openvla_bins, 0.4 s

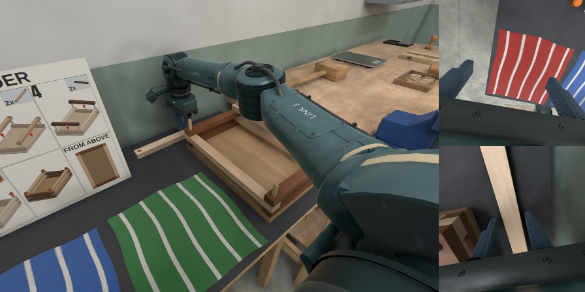R -118 -57 717, -1 79 61, -64 -47 60, 39. L -618 207 83, 0 79 61, 78 -39 50, 110. Base. Head -39 38. Camera 425, 0 -79 -61

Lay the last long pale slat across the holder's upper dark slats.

128 135 133 128 128 128 91 128 128 128 128 128 128 255 128 128 128 128 128
